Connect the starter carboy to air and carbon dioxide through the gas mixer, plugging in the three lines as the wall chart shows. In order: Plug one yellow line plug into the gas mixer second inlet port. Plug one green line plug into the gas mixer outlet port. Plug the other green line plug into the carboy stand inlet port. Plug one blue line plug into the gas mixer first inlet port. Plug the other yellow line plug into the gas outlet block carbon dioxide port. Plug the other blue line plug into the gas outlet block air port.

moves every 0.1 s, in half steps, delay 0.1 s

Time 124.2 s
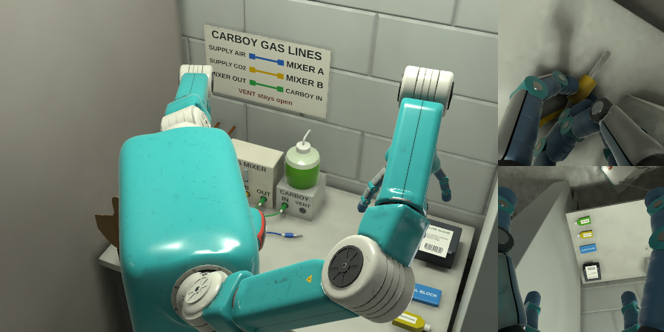C539 R561678448500600500484500599126t500427623i572500623m500572623r428500623e535659391 L437851655467588534439453564000t500477579i512500622m500506596r490500621e457732633

hold
L496492493500508500500
L494486489500518500500
L494486488500526500500
L496486488500532500500e489490501
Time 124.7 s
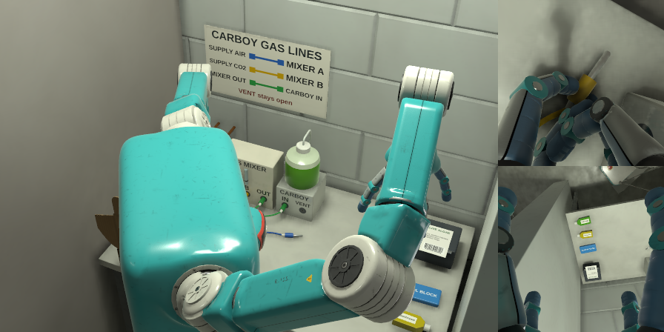C539 R561678448500600500484500599126t500427623i572500623m500572623r428500623e535659391 L437849653470588536445453569000t500477579i512500622m500507596r490500621e455730633

L497486490500536500500e489492501
L500488491499536498500e489492501
L500488491499536498500e487494500
L501488493502536499500
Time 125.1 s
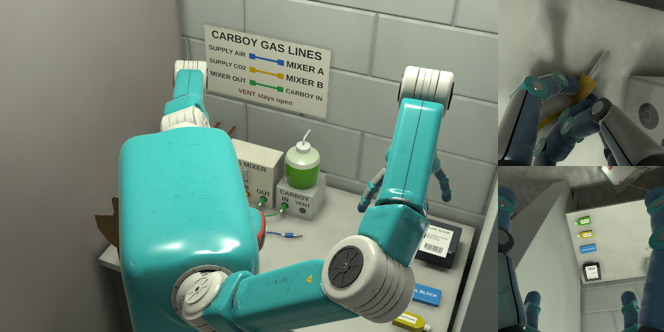C539 R561678448499600500484500599126t500427623i572500623m500572623r428500623e535659391 L437847651481588543465453581000t500477579i512500621m500506596r490500621e453728634

L501490493500536500500
L503490494499536498500
L503490496499534498500
L503492496500534500500
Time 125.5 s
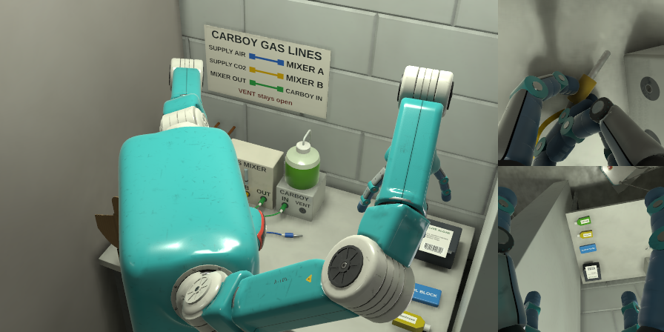C539 R561678448500600500484500599126t500427623i572500623m500572623r428500623e535659391 L438845650492588546485453587000t500477579i512500621m500506596r489500621e451727634

L503492496500536500500
L504492498502536499500
L502492499500536500500
L504494500499536498500
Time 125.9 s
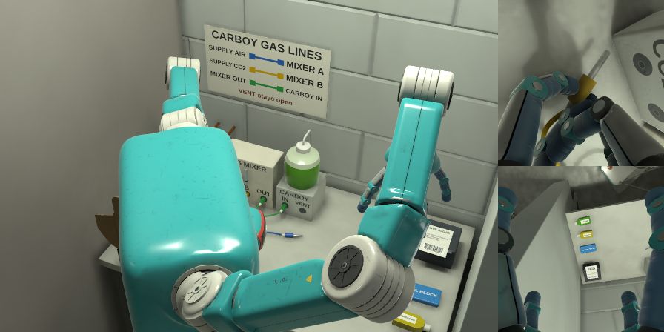C539 R561678448500600500484500599126t500427623i572500623m500572623r428500623e535659391 L439844649506588547512453587000t500477579i512500621m500506596r489500621e448726633

L504494503499534498500
L504496503500534500500
L504496507500530500500
L504496507500524500500
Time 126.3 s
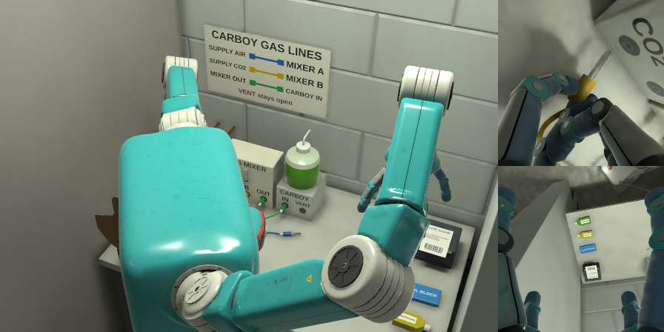C539 R561678448500600500484500599126t500427623i572500623m500572623r428500623e535659391 L440843650517588544532453583000t500477579i512500621m500506596r489500621e446726633

hold
L501498502
hold
hold
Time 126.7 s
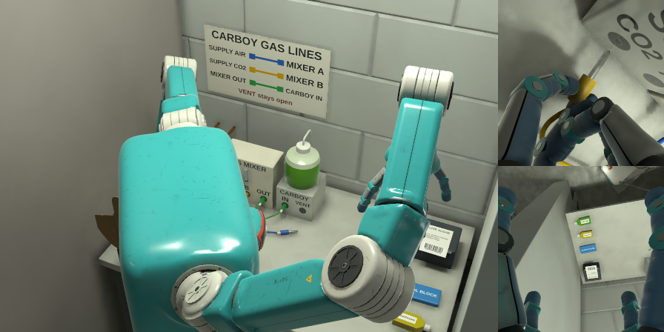C539 R561678448500600500484500599126t500427623i572500623m500572623r428500623e535659391 L441843650521589542540453579000t500477579i512500621m500506596r489500621e446726633

L501496506499508498500
L503494514499514498500
L504496516
L505498513
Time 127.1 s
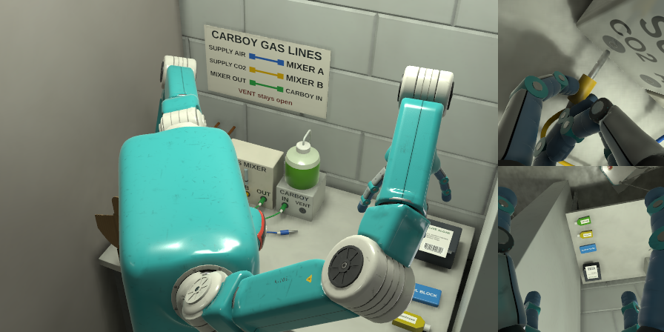C539 R561678448500600500484500599126t500427623i572500623m500572623r428500623e535659391 L441843652524588540544453577000t500477579i512500621m500506597r489500621e445725633

L506498511
L506498512
L507498514
L506498515
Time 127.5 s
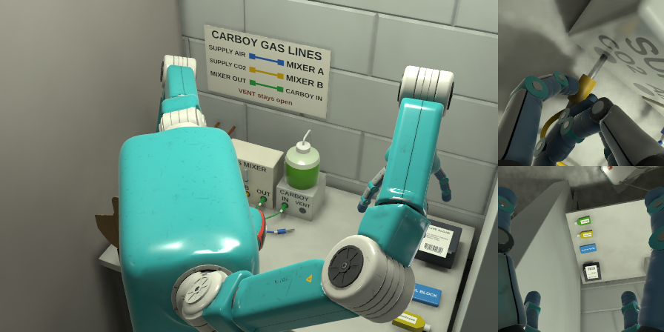C539 R561678448500600500484500599126t500427623i572500623m500572623r428500623e535659391 L443843655524589540545454576000t500477579i512500621m500506596r489500621e446725633

L506496515
L507496514
L507498514
hold
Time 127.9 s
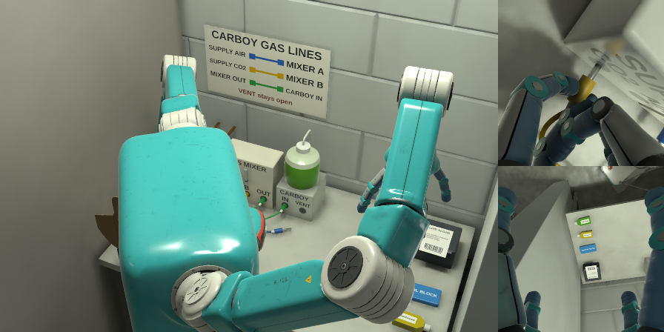C539 R561678448500600500484500599126t500427623i572500623m500572623r428500623e535659391 L444843657524589540545454577000t500477579i511500621m500506596r489500621e446725633

hold
hold
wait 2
Li498500497r503500497
Li508500499r492500499
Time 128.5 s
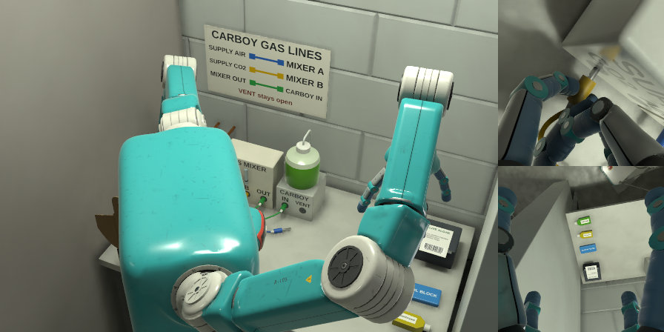C539 R561678448500600500484500599126t500427623i572500623m500572623r428500623e535659391 L444843657524589540545454577000t500477579i512500621m500506596r489500621e446725633

Li508500499r492500499
Li508500499r492500499
Li506500501r494500501
Li501500503r498500503
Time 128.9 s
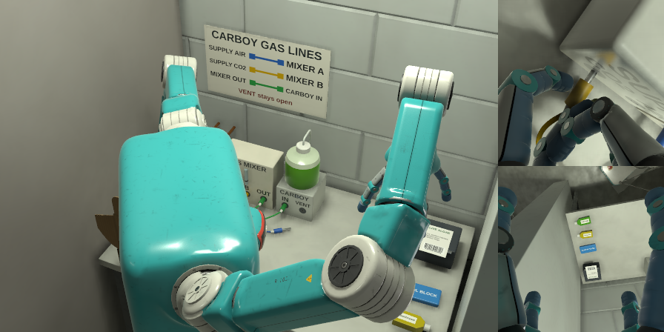C539 R561678448500600500484500599126t500427623i572500623m500572623r428500623e535659391 L444843658524589540545453576000t500477579i519500619m500506596r482500620e446725633

Li498500503r501500503
Li498500502
Li498500501
hold
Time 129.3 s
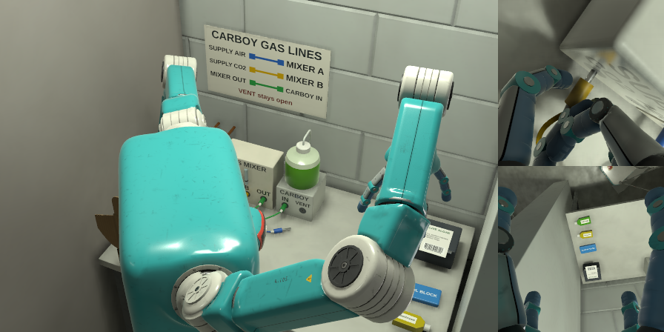C539 R561678448500600500484500599126t500427623i572500623m500572623r428500623e535659391 L444843658524589540545453576000t500477579i519500623m500506596r481500623e446725633

hold
L495500491502496499500
L493500483506490499500
L492502480508488498500
L491502482508488498500
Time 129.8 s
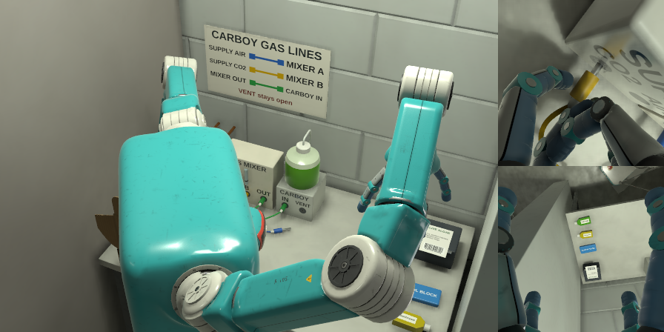C539 R561678448500600500484500599126t500427623i572500623m500572623r428500623e535659391 L443843656523587543541451577000t500477579i518500623m500507596r482500623e446726633

L492500488
hold
hold
hold
Li490500499r511500498
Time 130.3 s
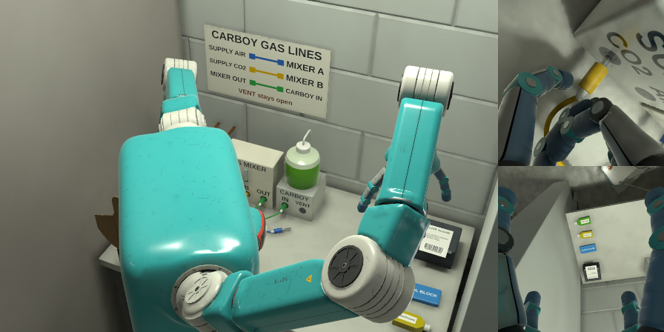C539 R561678448500600500484500599126t500427623i572500623m500572623r428500623e535659391 L442844654521586547537449577000t500477579i518500623m500506596r482500623e446727633

Li486500495r514500495
Li485500494r514500495
Li485500492r514500493
Li485500490r514500491
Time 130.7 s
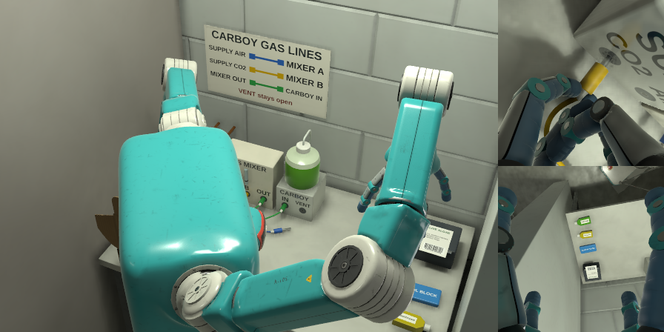C539 R561678448500600500484500599126t500427623i572500623m500572623r428500623e535659391 L442843654521586547537449577000t500477579i509500621m500507596r491500621e446727633

Li484500489r515500490
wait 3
L504498507
L507498517
L510498524
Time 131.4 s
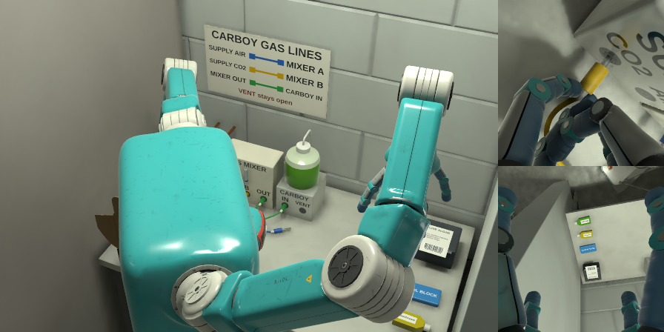C539 R561678448500600500484500599126t500427623i572500623m500572623r428500623e535659391 L442844654521586546537449578000t500477579i508500621m500506596r491500621e446727633

L514496527e507500501
L516496530e514500502
L517496532e507500501
L513496525e503500501
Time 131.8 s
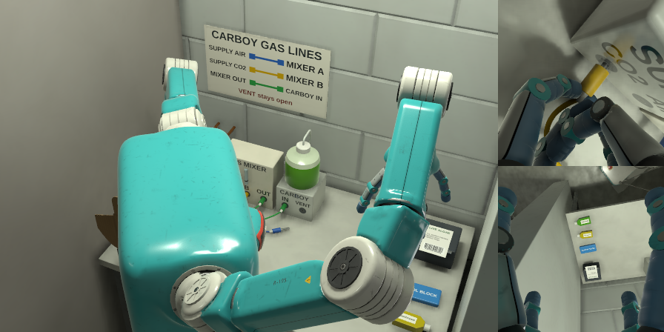C539 R560678448500600500484500599126t500427623i572500623m500572623r428500623e535659391 L443844656521587546537450578000t500477579i508500620m500507596r491500620e447727633

L511494521
hold
L510496520
L506496512
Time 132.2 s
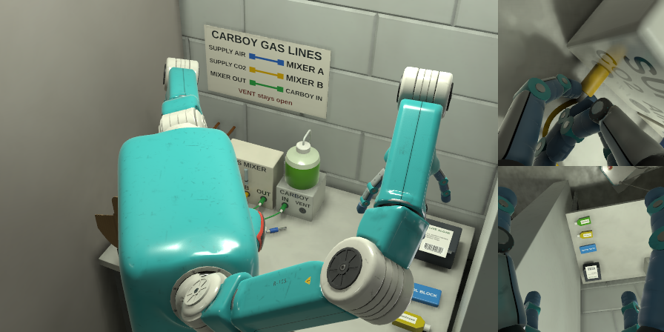C539 R560678447500600500484500599126t500427623i572500623m500572623r428500623e535660391 L444844657520587545538450578000t500477579i508500620m500506597r491500620e448727633

L504496503
L501496497
L499496494
L499496494
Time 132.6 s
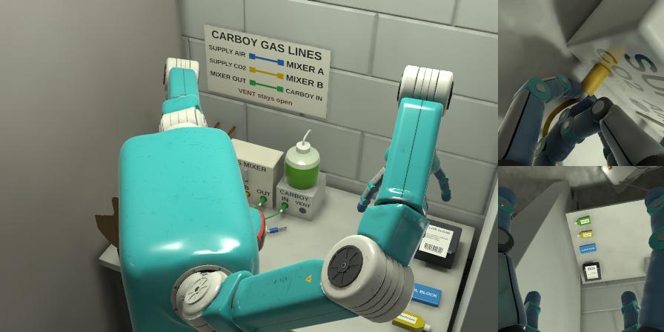C539 R561678448500600500484500599126t500427623i572500623m500572623r428500623e535660391 L443844657521586546537449578000t500477579i508500620m500506596r492500620e447727633

hold
hold
Li508500500r492500500
hold
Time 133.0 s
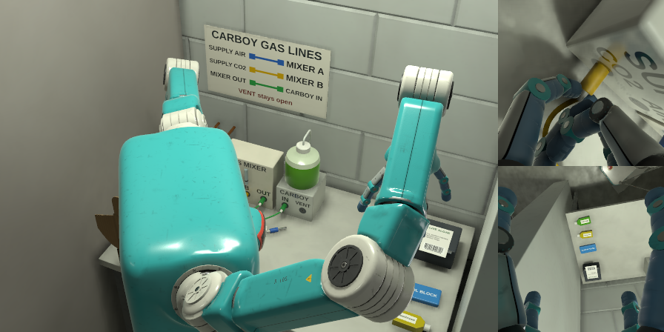C539 R561678448500600500484500599126t500427623i572500623m500572623r428500623e535660391 L444844657521586547537449577000t500477579i508500620m500506597r492500620e447727633

Li508500500r492500500
Li509500500r491500500
Li506500502r495500502
Li503500503r497500503
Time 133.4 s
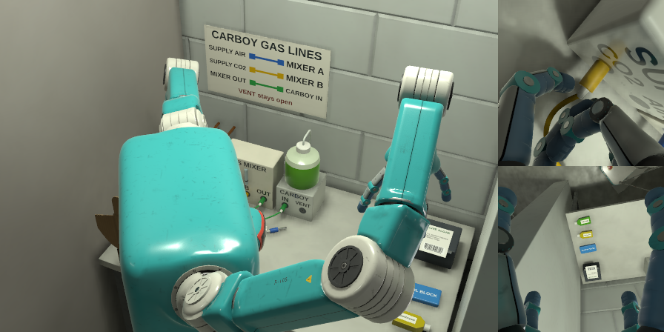C539 R561678448500600500484500599126t500427623i572500623m500572623r428500623e535660391 L443844656521586547537449577000t500477579i518500620m500506596r482500620e447727633

Li500500503r500500503
hold
hold
L497488490i499500500
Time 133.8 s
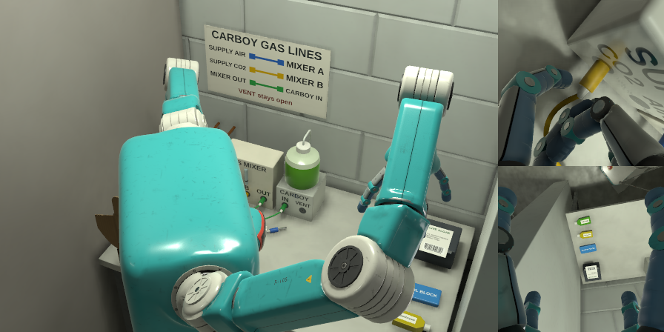C539 R561678448500600500484500599126t500427623i572500623m500572623r428500623e535660391 L443844656521586547537449577000t500477579i519500623m500507596r481500623e447727633

L496476479500502500500
L504468469500510500500
L517464459499520498500
L532466449497524499500
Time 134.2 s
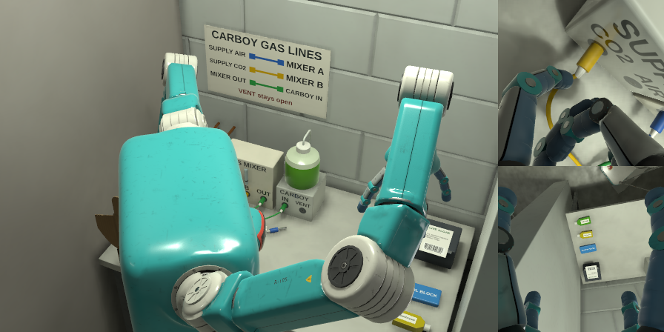C539 R561678448500600500484500599126t500427623i572500623m500572623r428500623e535660391 L444839651524586545541449575000t500477579i519500623m500506597r481500623e446723633

L547468442498528501500
L561472439498528501500
L573478437498528501500
L579484439498526501500
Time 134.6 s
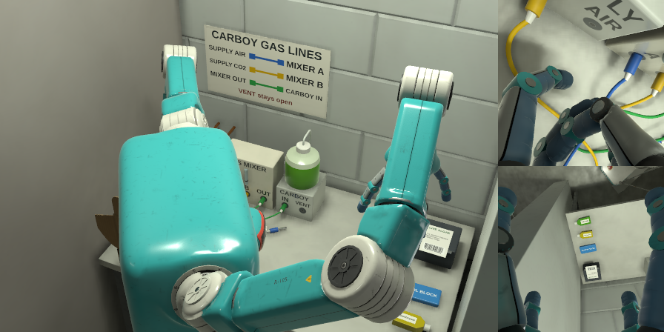C539 R561678448500600500484500599126t500427623i572500623m500572623r428500623e535660391 L456832638532587539556450566000t500477579i519500623m500506596r481500623e447717634

L581488442497526499500
L581494444497526499500
L584498445498526501500
L585502447498524501500e539522502
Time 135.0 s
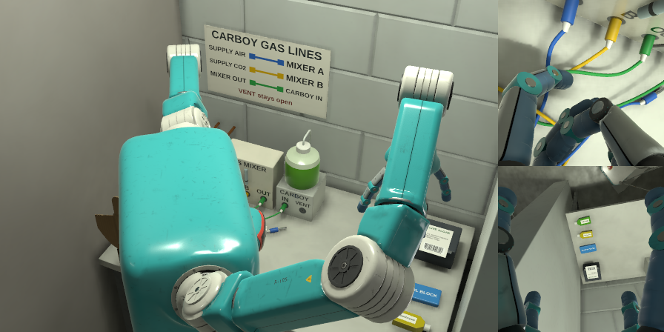C539 R561678448500600500484500599126t500427623i572500623m500572623r428500623e535660391 L474831625538587531568451554000t500477579i519500623m500506597r481500623e450716634

L583506448498526501500
L581512451500526500500
L575516454500526500500
L567518461498526501500
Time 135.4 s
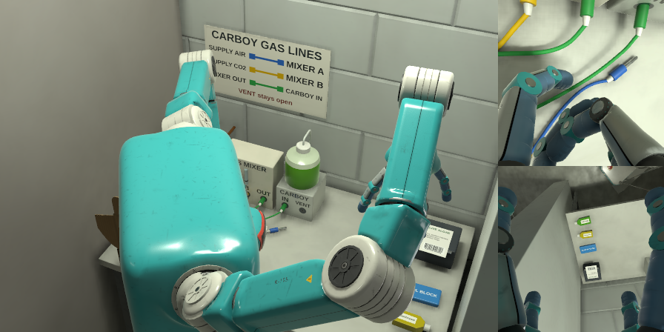C539 R561678448500600500484500599126t500427623i572500623m500572623r428500623e535659391 L492833614543587523577452541000t500477579i519500623m500506596r481500623e459722634

L558522468498524501500
L544524477500522500500
L532526483500518500500
L518524491
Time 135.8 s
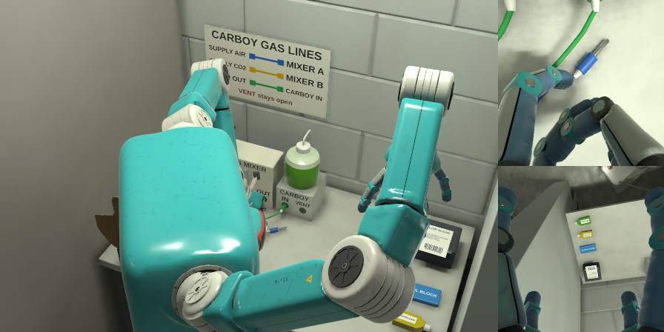C539 R561678448500600500484500599126t500427623i572500623m500572623r428500623e535659391 L504839607545588514584452527000t500477579i519500623m500507596r481500623e467728633

L506518495
L501508497
hold
L500498500
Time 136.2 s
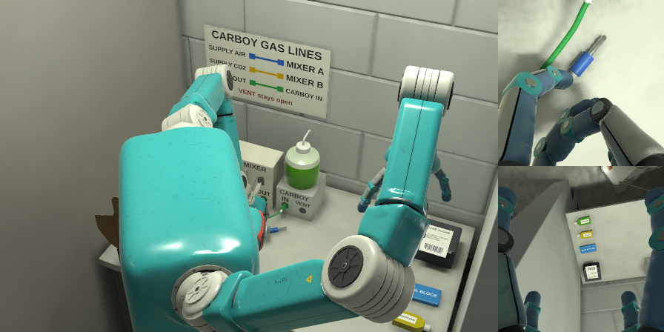C539 R561678448500600500484500599126t500427623i572500623m500572623r428500623e535659391 L506842606546588513584453525000t500477579i519500623m500506596r481500623e470732632

hold
L500500500500502500500
L506508503
L514516506499504503500
L518522509
L516524510500502500500
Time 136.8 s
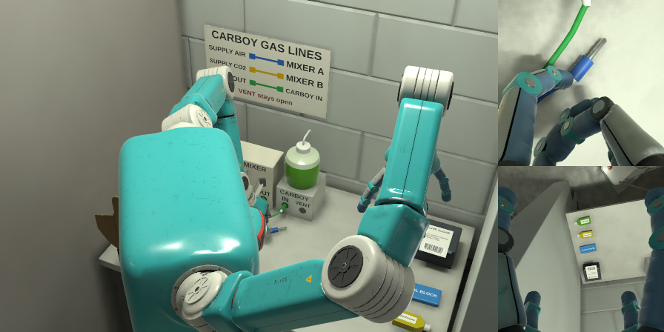C539 R561678448500600500484500599126t500427623i572500623m500572623r428500623e535659391 L508845607545588512585453523000t500477579i519500623m500507596r481500623e472733632

L511522508
L507520505
L505514504
L502508504
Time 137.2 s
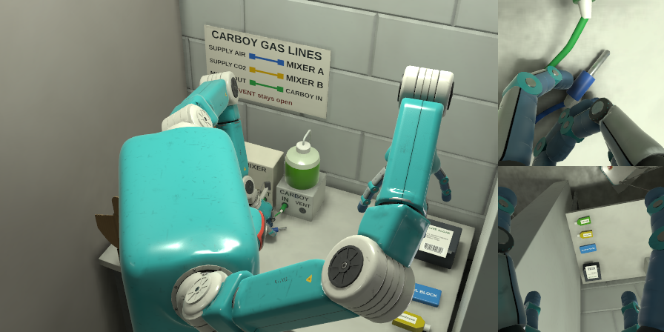C539 R561678448500600500484500599126t500427623i572500623m500572623r428500623e535659391 L511850609545588512585453523000t500477579i519500623m500506597r481500623e473737630

hold
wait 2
L497500499
hold
L500500500
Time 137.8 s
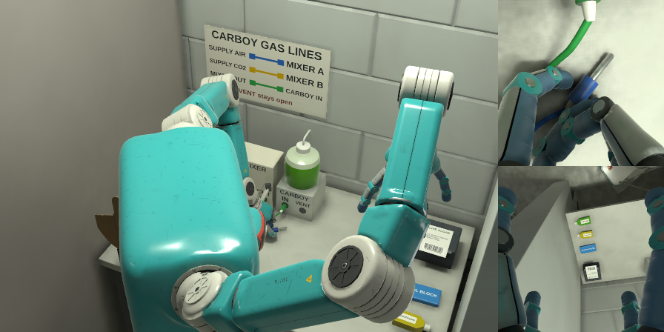C539 R561678448500600500484500599126t500427623i572500623m500572623r428500623e535659391 L511851609545588512585453522000t500477579i518500623m500507596r481500623e474738630

hold
Li500500501
hold
Lr508500500
Li497500500r514500495
Li486500495r515500494
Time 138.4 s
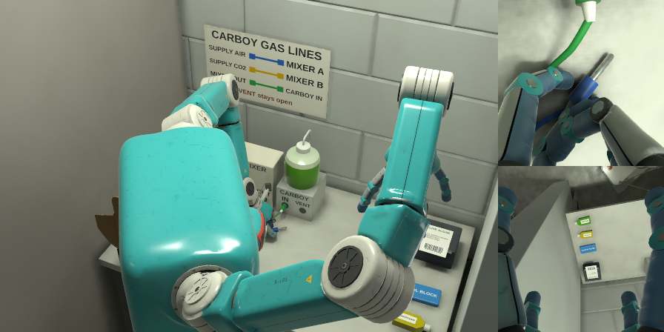C539 R561678448500600500484500599126t500427623i572500623m500572623r428500623e535659391 L511851609545588512585453522000t500477579i518500623m500506596r485500623e474738630

Li486500494r515500493
Lr514500492
Lr515500490
Li488500494
